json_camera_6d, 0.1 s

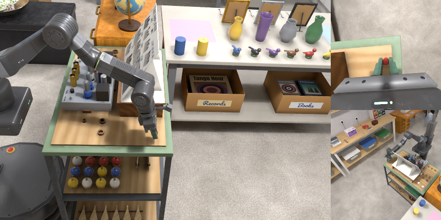R -43 101 1377, 19 71 68, 4 69 -73, 17. Base. Camera 1068, 7 -73 -68
{"arm": {"position": [-0.043, 0.101, 1.377], "rotation": [0.981, -0.165, -0.100, 0.041, 0.685, -0.727], "gripper": 0.017}, "base": [0.000, 0.000, 0.000]}

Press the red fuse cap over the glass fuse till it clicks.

{"arm": {"position": [-0.096, 0.089, 1.364], "rotation": [0.982, -0.162, -0.097, 0.041, 0.686, -0.727], "gripper": 0.007}, "base": [0.000, 0.000, 0.000]}
